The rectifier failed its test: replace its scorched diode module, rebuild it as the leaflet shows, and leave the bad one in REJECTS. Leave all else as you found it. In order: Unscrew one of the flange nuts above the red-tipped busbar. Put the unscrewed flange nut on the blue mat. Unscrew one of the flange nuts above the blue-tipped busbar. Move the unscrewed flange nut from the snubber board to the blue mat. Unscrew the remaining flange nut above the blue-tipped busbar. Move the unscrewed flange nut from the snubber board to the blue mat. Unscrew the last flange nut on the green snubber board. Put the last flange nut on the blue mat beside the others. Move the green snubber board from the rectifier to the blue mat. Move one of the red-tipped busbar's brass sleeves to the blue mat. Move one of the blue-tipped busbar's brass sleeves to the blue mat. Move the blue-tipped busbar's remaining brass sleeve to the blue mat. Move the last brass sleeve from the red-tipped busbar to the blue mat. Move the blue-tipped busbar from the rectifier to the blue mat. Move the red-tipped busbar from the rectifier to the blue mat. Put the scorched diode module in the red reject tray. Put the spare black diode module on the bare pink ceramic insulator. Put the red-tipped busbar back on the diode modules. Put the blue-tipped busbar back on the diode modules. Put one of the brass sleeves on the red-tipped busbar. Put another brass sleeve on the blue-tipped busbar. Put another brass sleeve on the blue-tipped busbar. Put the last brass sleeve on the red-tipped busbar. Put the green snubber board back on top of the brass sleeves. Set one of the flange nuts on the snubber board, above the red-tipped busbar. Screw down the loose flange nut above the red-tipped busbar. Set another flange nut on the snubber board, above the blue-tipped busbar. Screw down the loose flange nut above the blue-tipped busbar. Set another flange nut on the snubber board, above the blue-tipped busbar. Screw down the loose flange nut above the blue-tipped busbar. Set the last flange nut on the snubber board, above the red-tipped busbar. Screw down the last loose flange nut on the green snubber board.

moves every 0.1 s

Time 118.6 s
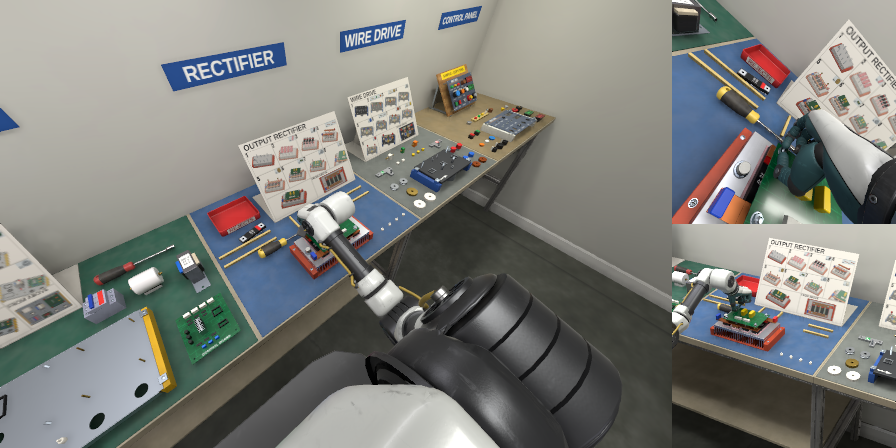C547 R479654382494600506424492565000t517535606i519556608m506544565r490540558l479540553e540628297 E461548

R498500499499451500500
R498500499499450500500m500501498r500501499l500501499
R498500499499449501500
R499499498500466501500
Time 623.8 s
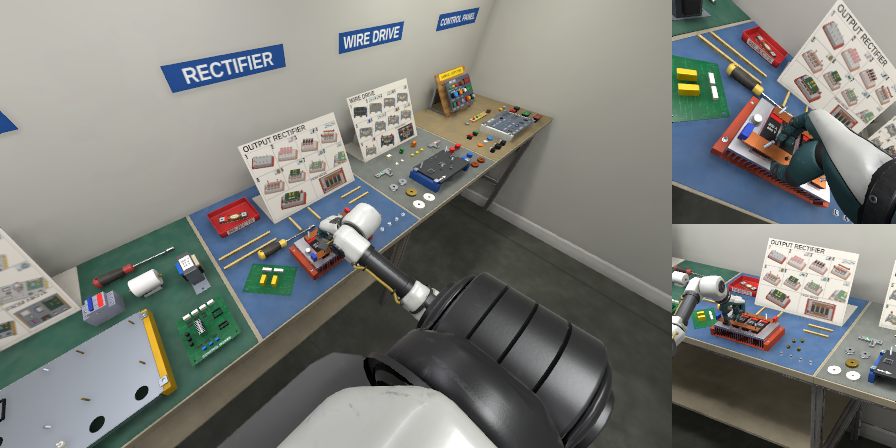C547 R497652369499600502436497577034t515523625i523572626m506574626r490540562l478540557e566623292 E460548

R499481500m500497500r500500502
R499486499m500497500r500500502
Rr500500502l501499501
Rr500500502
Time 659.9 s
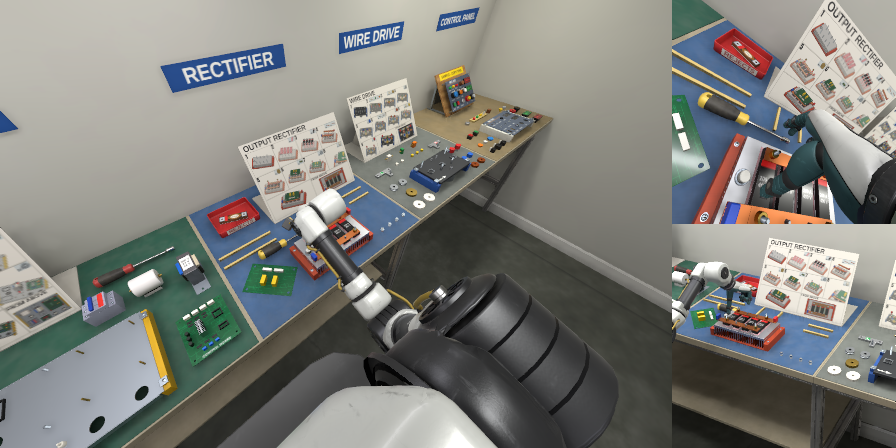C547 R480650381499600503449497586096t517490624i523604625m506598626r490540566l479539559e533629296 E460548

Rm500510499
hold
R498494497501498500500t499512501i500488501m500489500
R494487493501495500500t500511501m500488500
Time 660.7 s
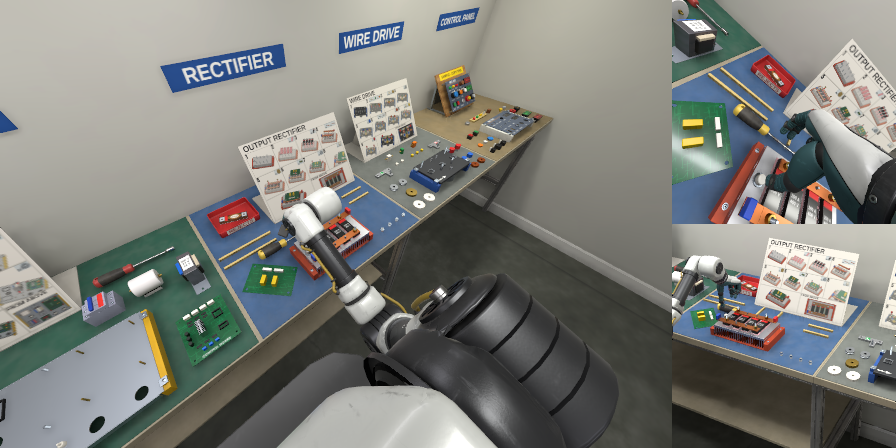C547 R471644371498600503427496568070t515505625i524590626m506589626r490540566l479539559e530629294 E460548

R473494469500475500500t500504500i500496500m500496500r499500500l500500501
R473494469499475501500t500503500i500497500m500495500
R472494470499476501500t500502500i500496500m500497500r500500501l500500501
R472494470500476500500i500500499
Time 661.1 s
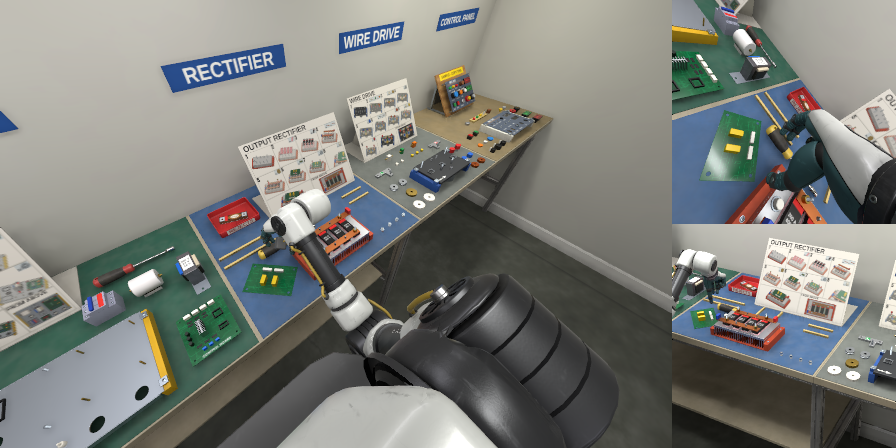C547 R459643359497600502408496538061t515509625i524585626m506584626r490540566l479539560e522630290 E460548

R473499470500476500500t500506500i500497500m500497500r500500498l500500498
R475506472499477500500t500500499i500499500m500499500r500500499l500500499
R480518478499482500500t500504499i500496500m500497499r500500499
R488529486500489500500t500498500i500499500m500501500r500500501l501500501
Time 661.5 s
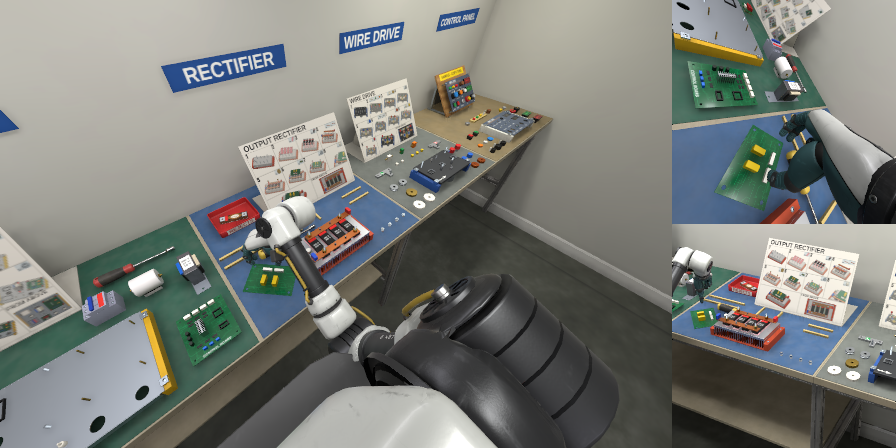C547 R451648349497600501401497510055t515512624i523582625m506581625r490540565l478539559e514629286 E460548

R494536493500495500500
R498537497
R500531498
R501522499
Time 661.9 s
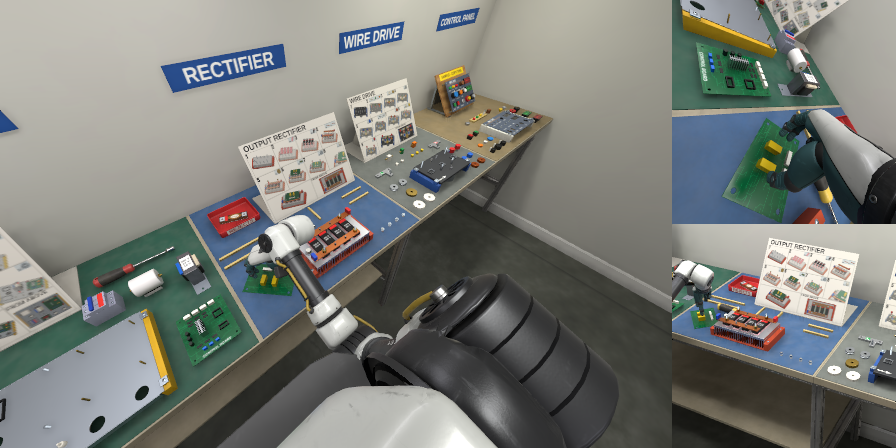C547 R450662347497600500400497507058t515510625i524583625m506583626r490540566l479539560e515630283 E460548

R500512499
hold
hold
hold
R500503499
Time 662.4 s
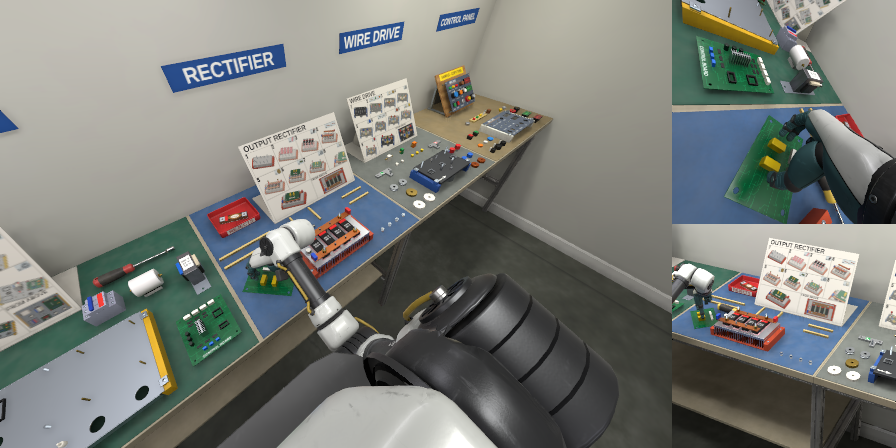C547 R450664348497600500400497507058t515510625i524583625m506583626r490540566l479539560e516631282 E460548

R499508499
R499509499
R499507499
hold
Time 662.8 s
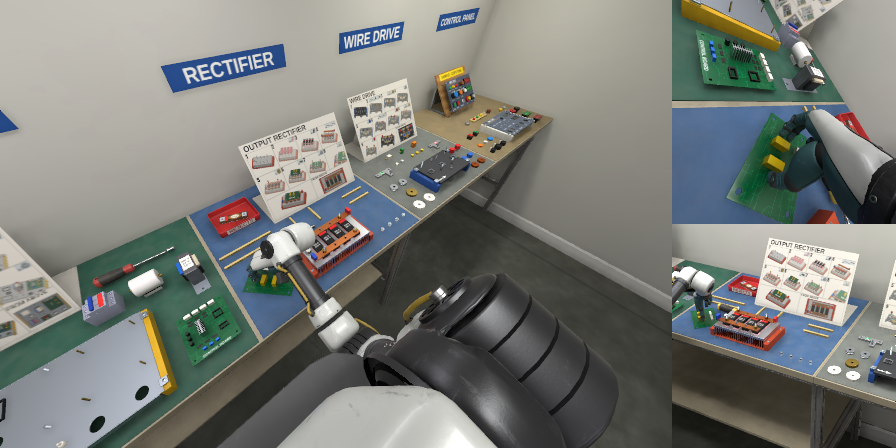C547 R449668348497600500400497507058t515510625i524583625m506583626r490540566l479539560e516631282 E460548

R500500499
hold
hold
Rt500505500i500495500m500495500
hold
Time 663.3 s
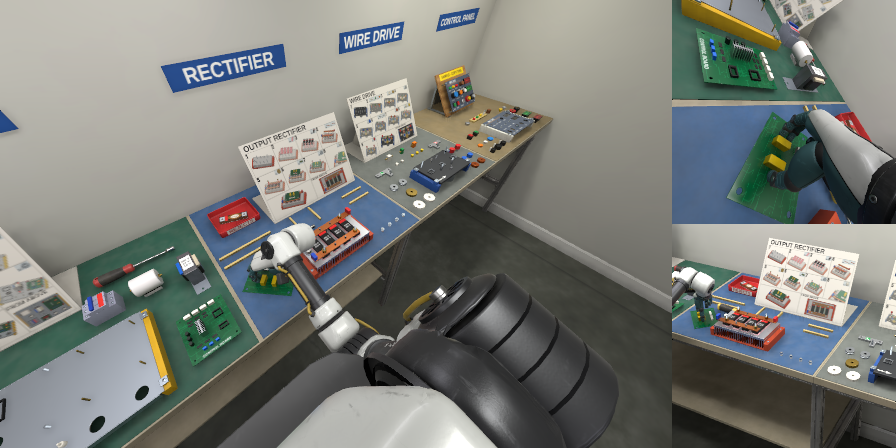C547 R450668348497600500400497507053t515512625i524580626m506581626r490540566l479539560e516631282 E460548

Ri500495500m500495500
Rt500504500i500495500m500495500
Rt500504500i500495500m500494500
Rt500501500i500499500m500499500
Rt500510498i500497499m500497498r500500499l500500499
Rt501519496i499492498m500493497r500500497l500500497
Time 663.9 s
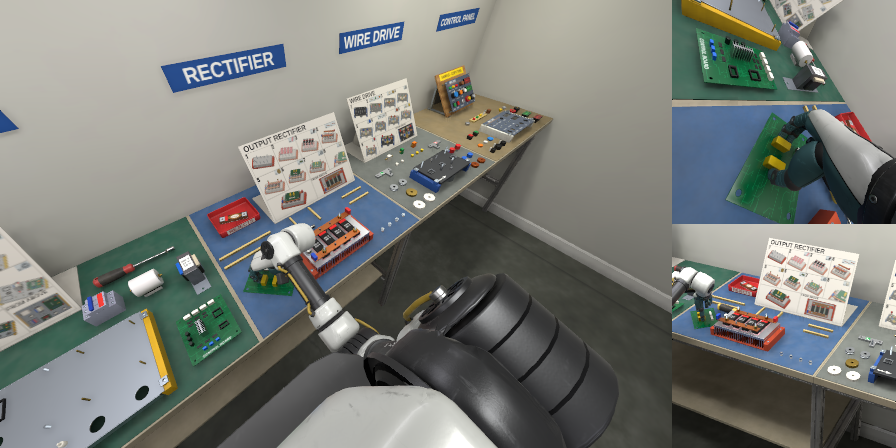C547 R450668348497600500400497507047t515515625i524577626m506577626r490540566l479539559e516631282 E460548

R500498499t502524495i499489498m500489497
R500493499t502522496r500500497l501500497
R500486499t502523496i499487498m500487497r500500497
R500475500500501500500l501501498
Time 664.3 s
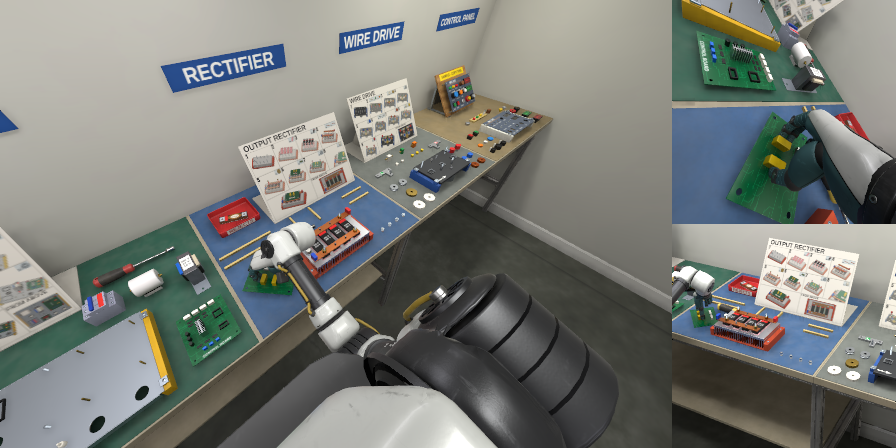C547 R450666348497600500400497507045t515516624i524576625m506576625r490540562l479539556e516631282 E460548

R501466500500502500500r500500497l500500498
R505454504500508500500
R510448507500516500500t502524495i499489498m499489497r500501497l500500498
R516456512500524500500
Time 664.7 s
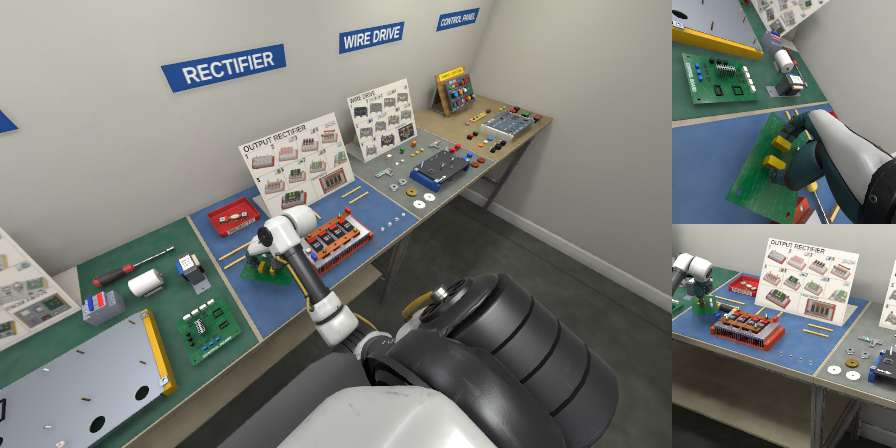C547 R452649350497600501402496519045t515516624i524575625m506575625r490540559l479540553e515630284 E460548

R520471515500530500500
R523485516500532500500r500501498l500501499
R523493516500533500500
R522496517500532499500
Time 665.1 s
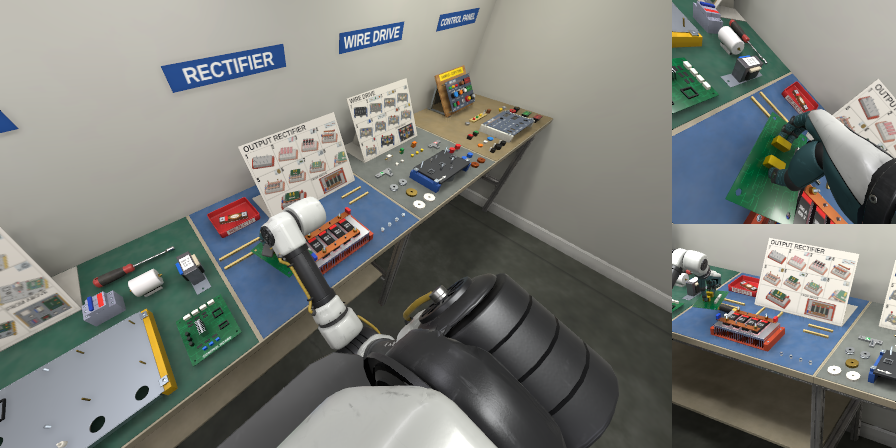C547 R461641357497600502420496560045t515516624i524575625m506575625r490542557l478541552e516631282 E460548

R521496517500532499500r499501499l500501499
R522497517501533499500
R523497517501533499500
R522497517500533499500
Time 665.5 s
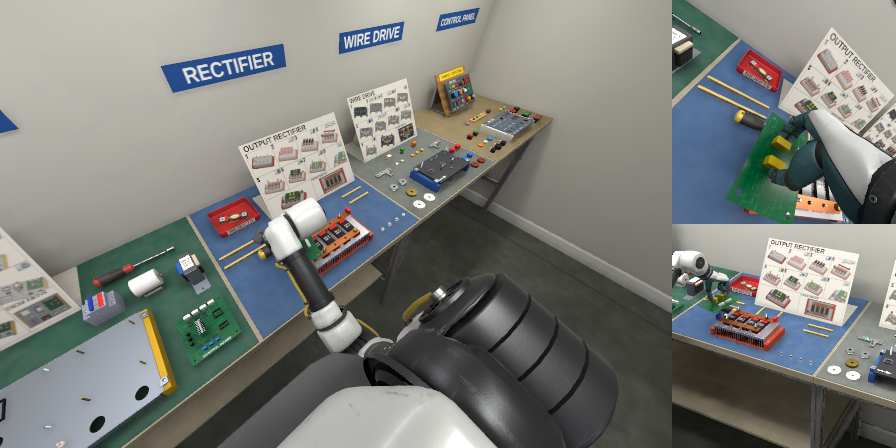C547 R471640364498600503457496590045t515516624i524575625m506575625r490542556l478542551e516631281 E460548

R522496517500533499500
R522497518501533499500
R522497517501532499500
R522497517500532499500
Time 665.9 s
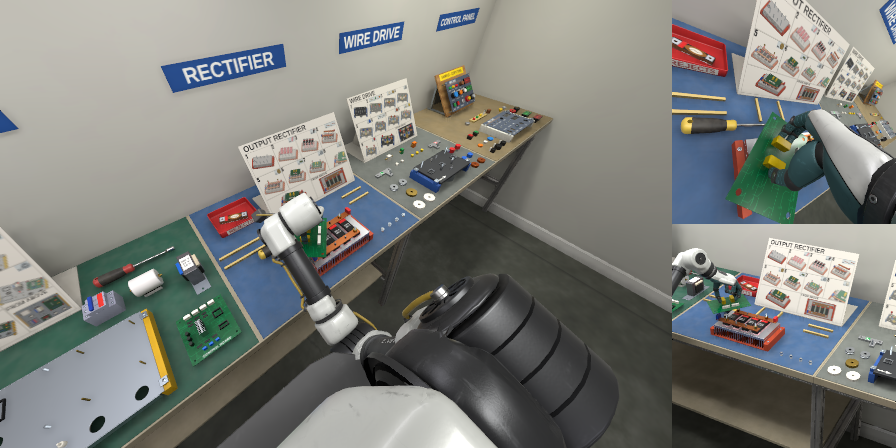C547 R480639372499600504503496600045t515516624i524575625m506575625r490542556l478542551e514630285 E460548

R522496517500533499500
R523496517500533499500
R522495517500533500500
R522495517500533500500
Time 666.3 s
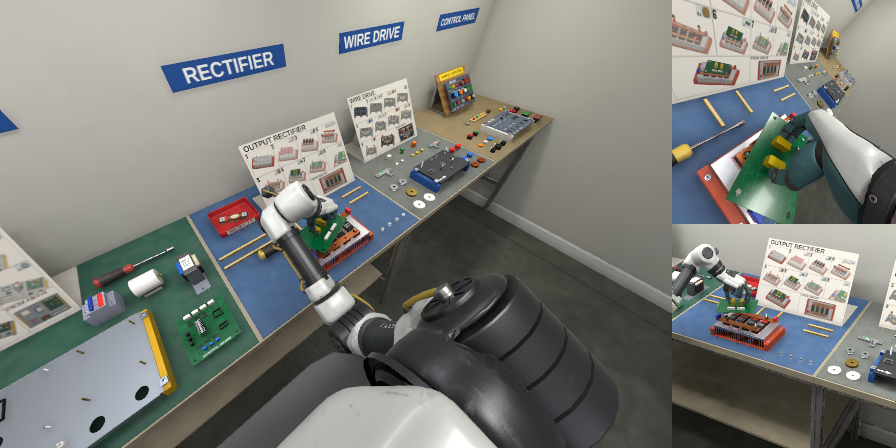C547 R490638380501600503549497587045t515516624i524575625m506575625r490542556l478542551e513626294 E460548

R521497516500530499500
R516505512500523499500
R509512506500514500500
R504512501500506500500
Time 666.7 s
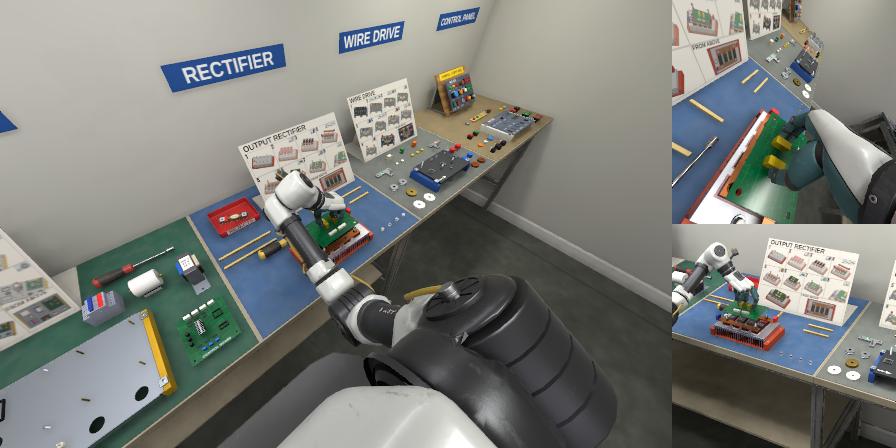C547 R496641385502600502575497566045t515516624i524575625m506575625r490542556l478542551e513623302 E460548

R501506499
R500502498
hold
hold
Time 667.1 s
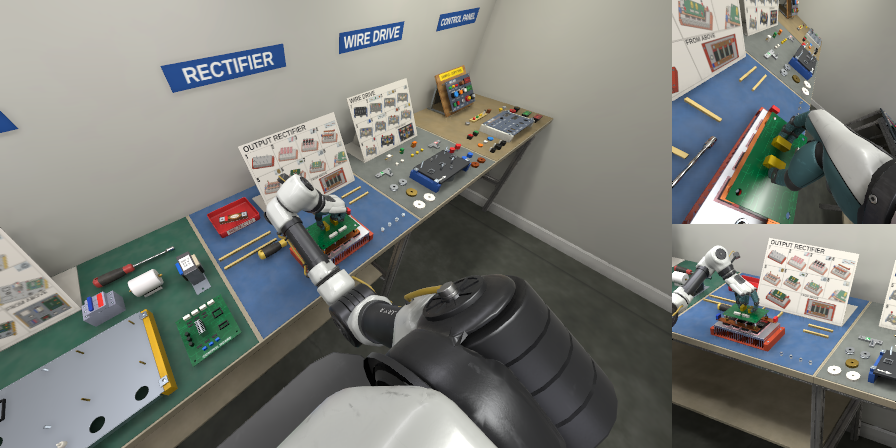C547 R497643385502600502576497565045t515516624i524575625m506575625r490542556l478542551e514623302 E460548

hold
R500500500500500499500
R501501501499500499500
hold
R500499500
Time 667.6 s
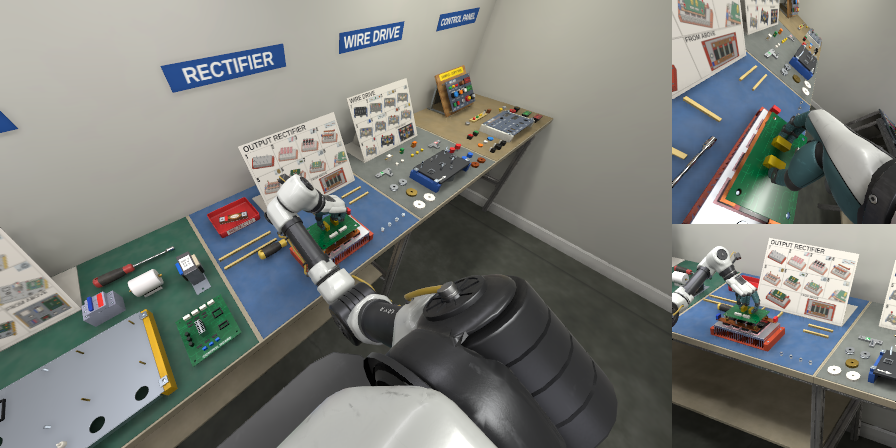C547 R497644386503600501576497565045t515516624i524575625m506575625r490542556l478542551e514623302 E460548

hold
hold
R500500498500499500500
R500502497
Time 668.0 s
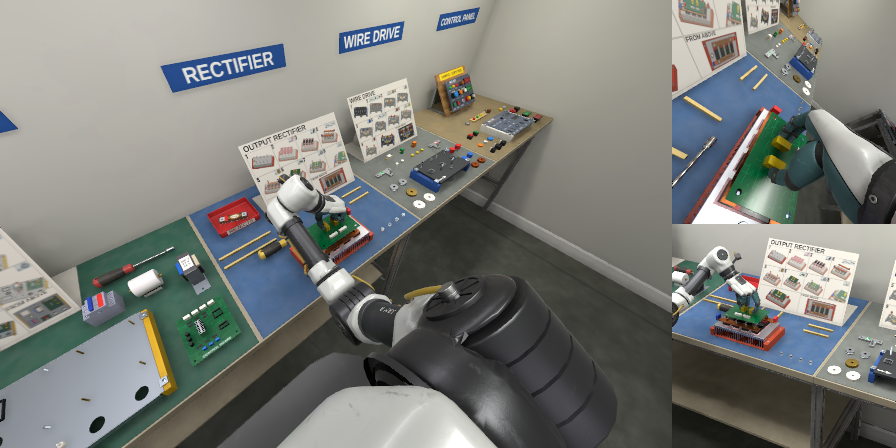C547 R497645386503600501575497566045t515516624i524575625m506575625r490542556l478542551e514623302 E460548

R501503497
R500503498
hold
hold
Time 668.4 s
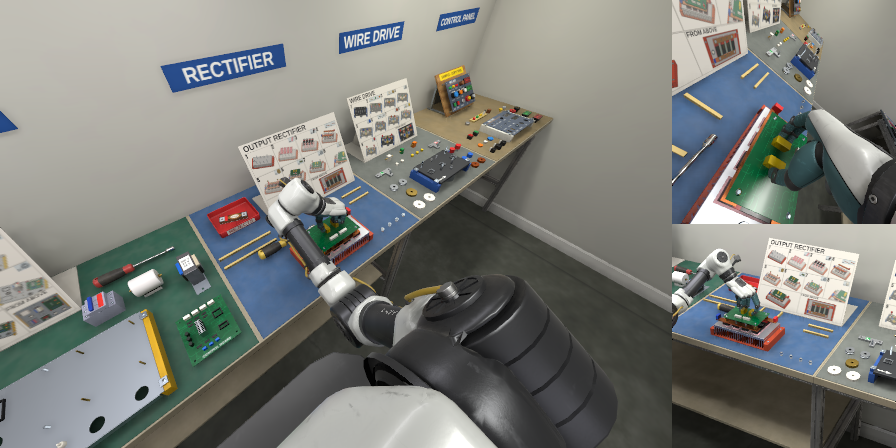C547 R497647386503600501575497566045t515516624i524575625m506575625r490542556l478542551e514623302 E460548

hold
R500501499499500500500
R500504499
hold
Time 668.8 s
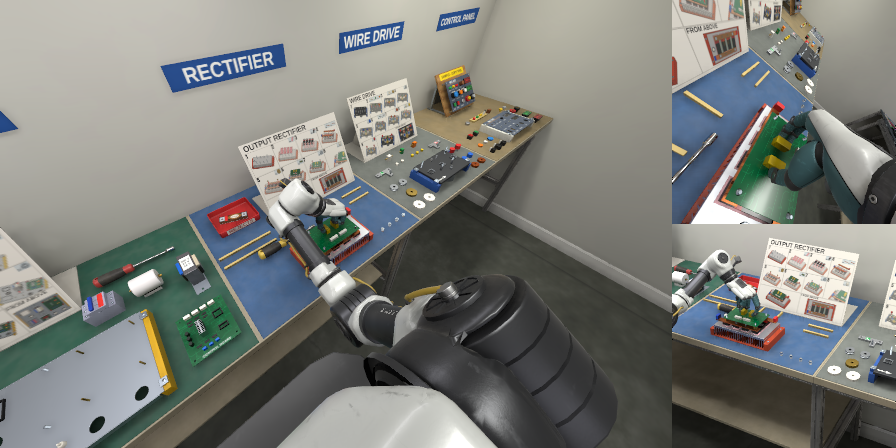C547 R497648386503600500575498566045t515516624i524575625m506575625r490542556l478542551e514623302 E460548

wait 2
Rt501518497i499491499m500492498r500501500
Rt500506500i500497500m500497500r500501500
R500499499t500499500i500501500m500501500r500499500
Rt500497500i500503500m500503500r500499500
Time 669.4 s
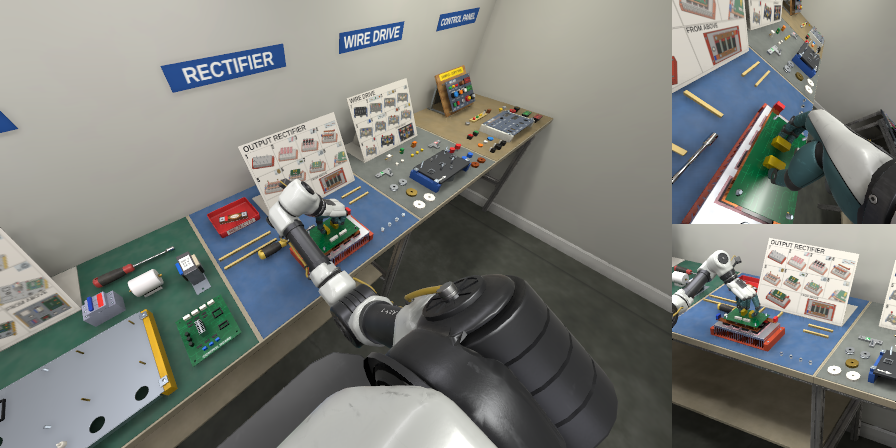C547 R497648386503600500575498566047t515514625i524576625m506576626r490543556l478542551e514623302 E460548

Rt500496500i500505500m500505500
hold
Rt500499500r500500501l500499501
Rr500498503
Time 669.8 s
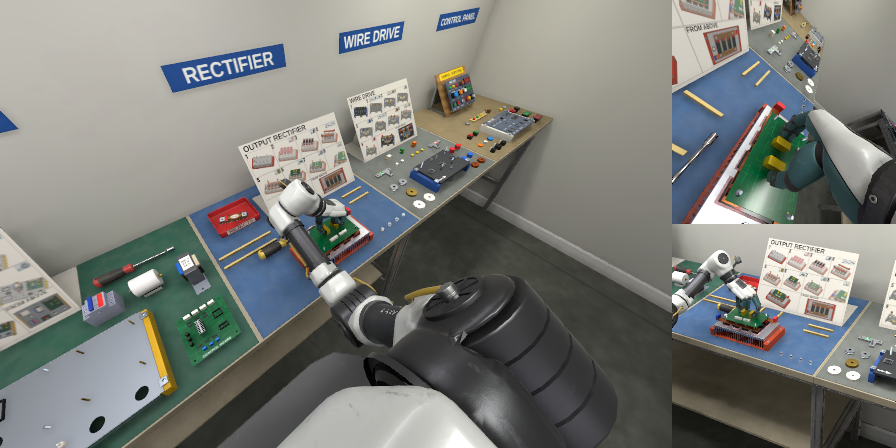C547 R497648386503600500575498566055t515511625i524581625m506581626r490542556l478541551e514623302 E460548

R500496498t500501500r500499506l501498505
R500490498r500499504l501499504
R500483499r500500503l501498504
R500480499r500500502l501499503
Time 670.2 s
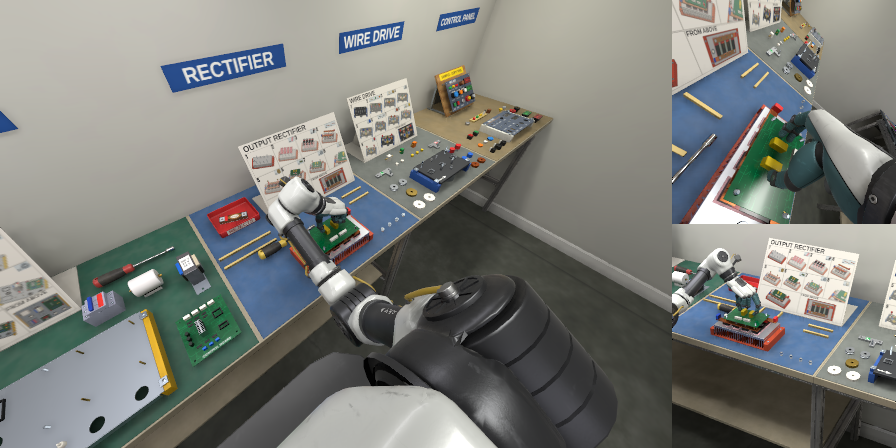C547 R497645386503600500575498566054t515512625i524581625m506581626r490540562l479539556e514623302 E460548

R499482499r500500502
R500489498r500500502
Rr500500502l500500501
R500498498r500500502l500500501
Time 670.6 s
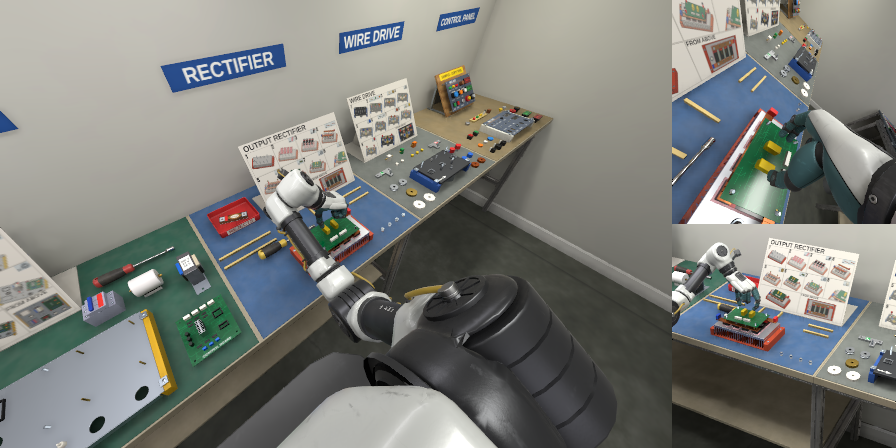C547 R497641386503600500575498566054t515512625i524581625m506581626r490540565l479538558e513622304 E460548

Rr500500502
Rl500501501
Rt500498500i499504501m500496498
Rt500491501i497512501m499479488
R500498499t500482500i495519500m499466469
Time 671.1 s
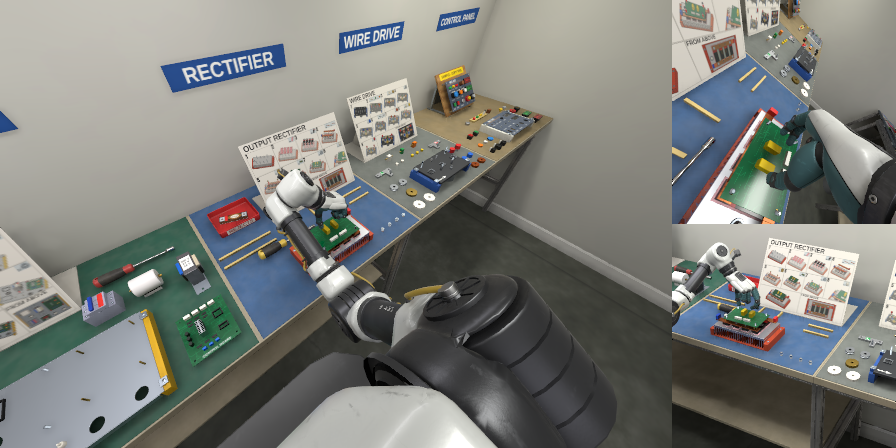C547 R497641386503600500575498566057t515506625i522590627m505566617r490540566l479539560e513622304 E460548

Rt500480498i494518498m500470460
Rt500486498i494512497m501485464
Rm501498483
Rt500497499m501500492
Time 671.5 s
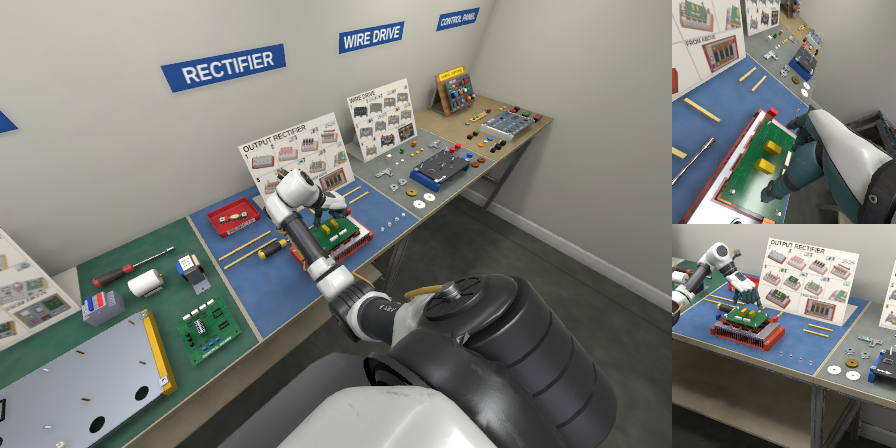C547 R497641386503600500575498566071t515488623i515605624m506544577r490540566l479539560e513622304 E460548

hold
R501498499t500510501i500494501
R506499501501497500500t500516501i500488502
R512500503501493500500t500516497i500488501
R516501504501491500500t500513490i500494499
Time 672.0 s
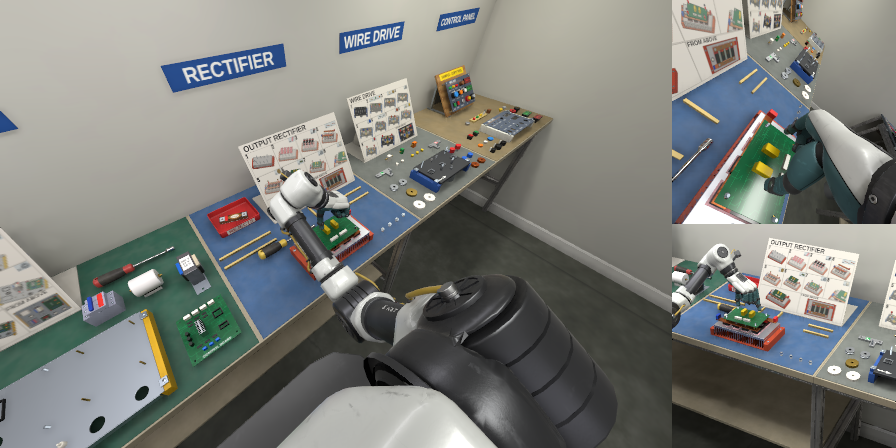C547 R500641387503600501572497569050t515503624i515592627m506544575r490540566l479539560e517623304 E460548

R517501504501491500500t501512483i500498497
R517501504501492500500t501510486i500493488
R517500504501492500500t501512492i501489482
R517500504501491499500t501510498i501490485
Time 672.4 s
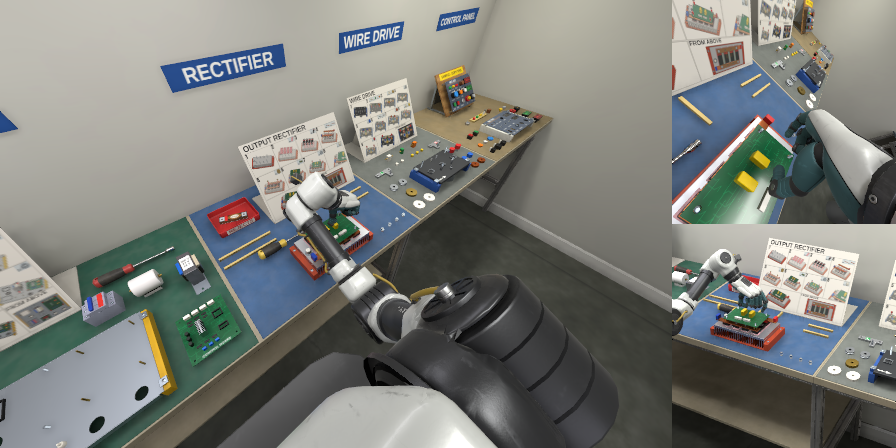C547 R507642389503600502563496578029t516518607i516581615m506544575r490540566l479539560e527625304 E460548

R516501504501491499500t501512499i501490492
R516501504501491500500i501490499
R517501504500492500500i501488500
R517501504500492500500i500495500
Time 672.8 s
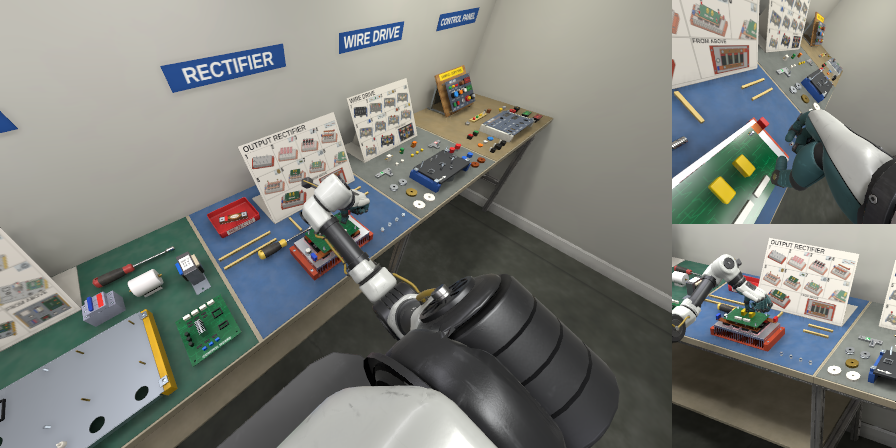C547 R514643391504600503552496585011t517530606i517568608m506544575r490540566l479539560e538625304 E460548

R517500505501491500500t500497500i501495500
R516500505501491500500t500498500
R516501504501492500500t500501500
R516501504501492500500t500499500i500499499
